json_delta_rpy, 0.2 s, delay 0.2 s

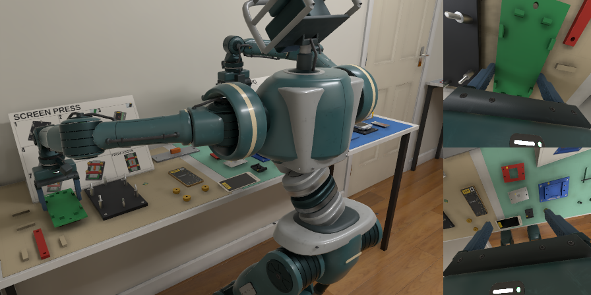R 412 -65 244, 0 0 -100, 0 -100 0, 110. L 454 554 35, 0 0 -100, -1 100 0, 87. Base. Camera -566 660 564, 77 -52 -37, -57 -82 -2

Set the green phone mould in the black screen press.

{"left": {"position": {"x": -0.8, "y": -17.2, "z": 30.9}, "grip": 0.71}}
